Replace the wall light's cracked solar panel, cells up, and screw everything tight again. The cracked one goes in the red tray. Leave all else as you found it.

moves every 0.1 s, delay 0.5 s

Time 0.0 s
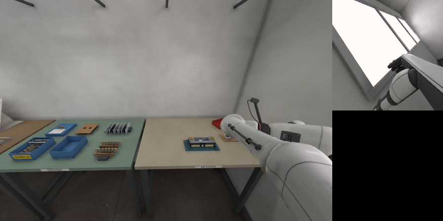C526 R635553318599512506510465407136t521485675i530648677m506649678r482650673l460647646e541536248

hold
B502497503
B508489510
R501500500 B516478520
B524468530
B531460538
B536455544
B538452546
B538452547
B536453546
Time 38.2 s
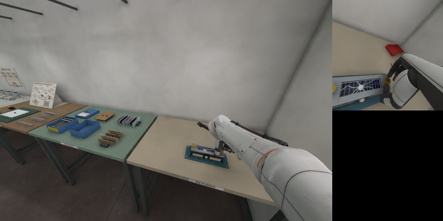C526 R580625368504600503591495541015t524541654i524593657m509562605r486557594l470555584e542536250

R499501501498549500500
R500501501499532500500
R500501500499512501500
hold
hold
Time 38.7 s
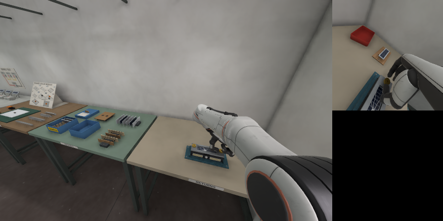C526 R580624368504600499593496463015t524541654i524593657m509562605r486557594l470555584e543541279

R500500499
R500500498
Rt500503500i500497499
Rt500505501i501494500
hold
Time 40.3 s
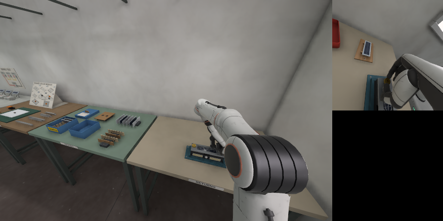C526 R579625368502600497572496431008t525544654i526586656m509561601r486557590l470556581e544544289

R501499499501450499500
R500498499502452500500m500501496r500501497l500501497
R500498499502453500500
R500498499502459500500
R500499499502465500500m500502499r500502498
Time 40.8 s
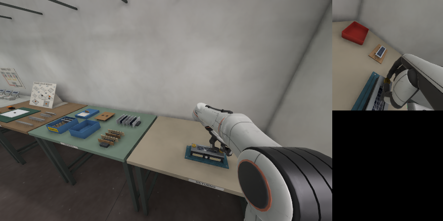C526 R580625368504600498599496487007t525545654i525585656m509561594r486558584l470558576e542538269

R500499499502468500500
R500498499502473500500
R500499499501478500500t501504499r499502499
R500499499501480500500
R500499499501481501500
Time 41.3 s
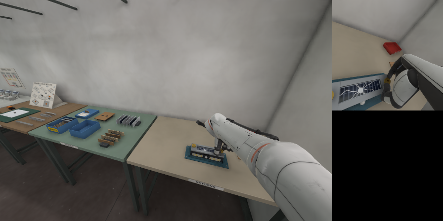C526 R580625369504600501573496568008t524545654i525586657m509563589r486559580l469559573e541537245

R500499499501481501500
R500499500501481501500
R500499500501481501500
R500500500501481501500
R500500499500481500500
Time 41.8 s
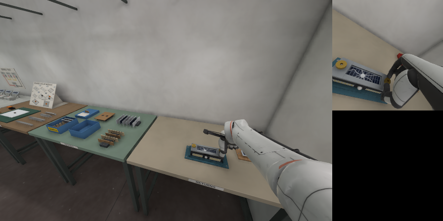C526 R580625369503600503543496590008t524545654i525586657m509564589r486561579l469559572e538537240

R500499499500481500500
R500500500500479501500
R500500500501476501500
R500499500501473501500
R500500500500471501500
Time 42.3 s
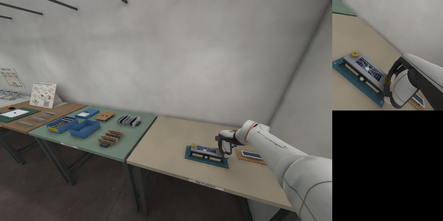C526 R580625369502600504508496600008t525545654i525586657m509564589r486561579l469559572e538537244

R500500500500467501500
R500500500500462500500
R500500500499457500500
R500500500499454501500
R500501499499452501500
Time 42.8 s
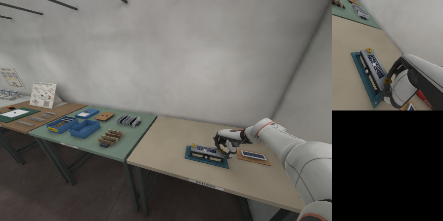C526 R579625370499600505456495589008t525545654i525586657m509564589r486561579l469559573e544536255

R500501499498452500500
R500501500498461500500t500503499i501496498
R501501500498481501500t500501500i500499500
R501500498498503500500t500499500i500501500
R501499498498526500500t501498500i500501500
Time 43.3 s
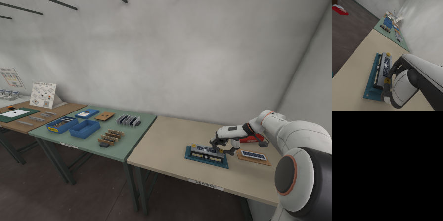C526 R579625370496600504406495535008t525545654i525586657m509564589r486561579l469559573e559542277

R501499498499541500500t501497500i500502500
R501499498500548500500t500497500i499503500
R501499498501549499500t499497500i499504499
R501498498502546499500t500498500
R500498498502543499500i500503500m500498506r500500504l501498505
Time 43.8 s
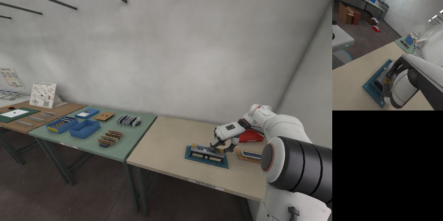C526 R579625370496600501402495517010t524544655i525587657m509564589r486561579l469559573e562545283

R500499498502539498500i500501500m500497510r500499506l500498505
R500499499502533498500t500501500m500497511r500497510l501496505
R500498499502529498500m500500509r500498506l501499506
R500499499501527499500m499501506r500500504l501499506
R500499499501525499500r500500503l500501504
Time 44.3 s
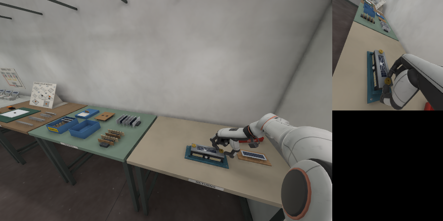C526 R579625369497600502449496586016t525540654i524592656m509563591r486561580l469559573e548537260

R500499499501522498500l500500503
R500498499501519498500m500500501r500499502l501500502
R500498500501519499500r500499502
R499499500500519499500
R499499500500519499500
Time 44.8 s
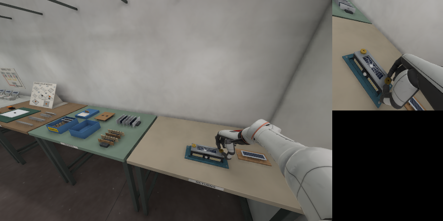C526 R580626369499600504501496600015t525541654i524593657m509562604r486559590l469556583e539537246

R500499500500520499500r500499501
R500499500500519499500
R499499500500519499500
R499499500500520499500
R500499500500521499500
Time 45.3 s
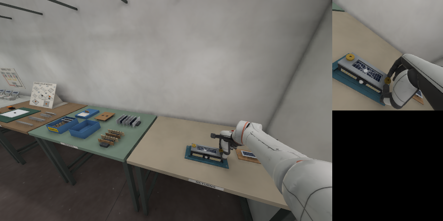C526 R580626369501600503536496593015t525541654i524593657m509561605r486558593l470556585e538537241

R500499500500527499500
R499499500500533499500
R499499501500537499500
R499500501499542500500
R499501500499545500500
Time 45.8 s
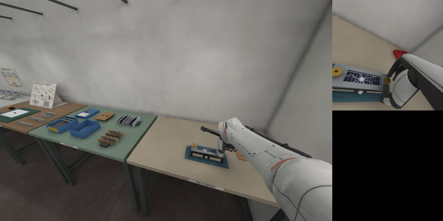C526 R580625368503600503568496573015t525541654i524593657m509561605r486557594l470556585e540537242

R498501500499547500500
R498501500498549500500
R499501501498550500500
R500501501498549500500
R499501501499532501500
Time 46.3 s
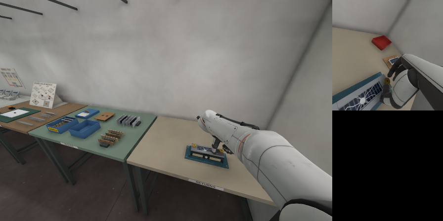C526 R580625368504600501600496508015t525541654i524593657m509561605r486557594l470556585e542537260

R499502500499511501500
R500500498
hold
Rt500502500i500498500
Rt500505500i501495500
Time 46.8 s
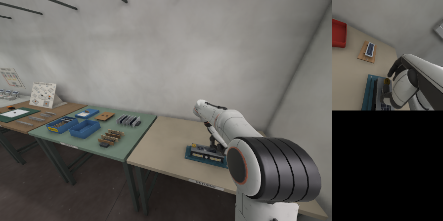C526 R579625368503600498573496432015t525541654i524593657m509561605r486557594l470556585e544544288

hold
Ri500495500
Rt500497500i500495500
Ri500498500
Rt500500499i500498499r500500499l500500499
Rt500504498i500496497m500500496r500501496l500500497
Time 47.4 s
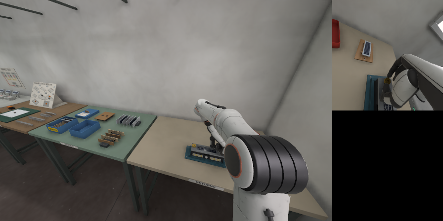C526 R579625368503600497572496431010t525544655i525589657m509561605r486557594l470556585e544545289

Rt500506498i501495497m500500495r500500496l501500496
Rr500500496l501501496
Rt500506499i501494498m500500495r500500496l501501496
R500498499500493500500m500500496r500500496l501501496
R500498499500484500500m500500496r500501496
R501498498500470500500m500500496r500501496l500501497
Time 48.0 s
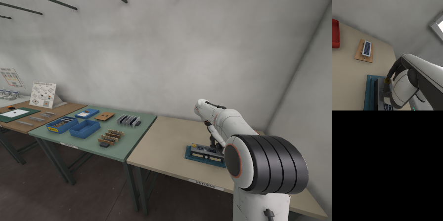C526 R579625368503600497572496431008t525544654i525586656m509562602r486557591l470556582e544544289

R501499498501458500500m500500496r500501496l500501497
R501498498501452500500m500500496r499501496l500501497
R501498499501450500500m500501496l500501497
R501499499501450500500r499502498
R500499499502453500500
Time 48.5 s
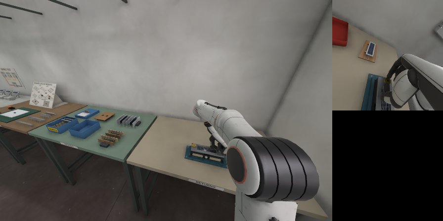C526 R580625368503600497587495451007t525545654i525586656m509562595r486558585l470557577e543542281

R500498499502459500500m500502499r500502499l500501499
R500498499502465500500
R500499499502468500500
R500499499502472500500
R500499499502477500500
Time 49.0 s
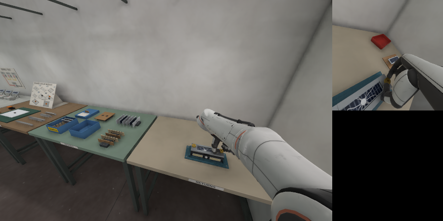C526 R580625368504600500592496539007t525545654i525586656m509563590r486559580l469559573e542536252

R500499499501481501500
R500499499501481501500
R500499499501481500500
R501499499501481500500
R501499499501481501500
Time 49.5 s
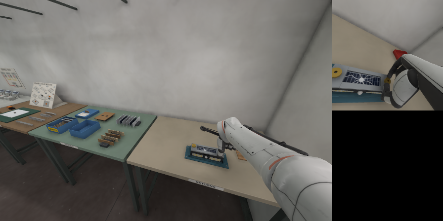C526 R580625369503600502553496585008t524546654i525586657m509564589r486560580l469560572e539537241

R500499500501481501500
R500500500501481500500
R500500500501481501500
R500499499500479501500
R500499500500476501500
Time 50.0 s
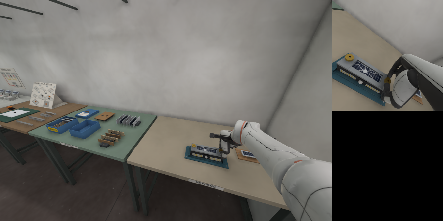C526 R580625369502600503523496597008t524546654i525586657m509564589r486560580l469560572e538537242

R500499500500473501500
R500500500500472501500
R500500500500467500500
R500500500500462500500
R500500500500458501500
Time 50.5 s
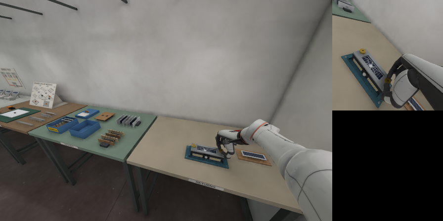C526 R580625369500600504483496599008t524546654i525586657m509564589r486560580l469560572e540536249

R500500500499453501500
R500500500499452501500
R500501499498452501500
R500500499498460500500t501503499i501496499
R500500500498479500500t500501500i500499500
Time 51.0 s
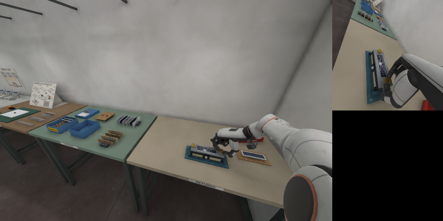C526 R579625370498600505426495567008t524545654i525586657m509564589r486560580l469560572e552538266

R500500499498501500500t500499500i500501500
R501500498498524500500t500498500i500502500
R501500498499539500500t500498499i500502499
R501499498501547500500t500497500i499502500
R501498498501549499500i499504499
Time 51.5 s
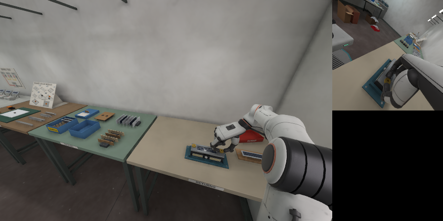C526 R579625370496600502400496500009t525545655i525587657m509564589r486560580l469560572e563546287

R501498498501547499500m500499502r500499501l500499501
R500499498502544499500m500498506r500499502l501498504
R500499498502540499500m500498510r500498509
R500498498502533498500m500498510r500498508l501498508
R500498499502528498500m500500508r500499505l501498506
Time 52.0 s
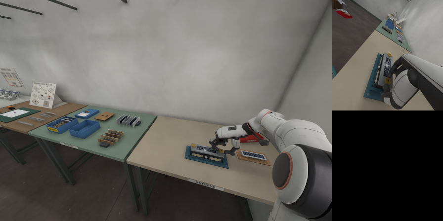C526 R579625370496600501423496563014t524542655i525590657m509564589r486560580l469560572e554539270

R500499499501527498500m500500506r500500503l500500504
R500499499501526499500r500500503l500500502
R500499499501522499500l500500503
R500499499501520498500m500500501r500500503l501499503
R499499499500520498500
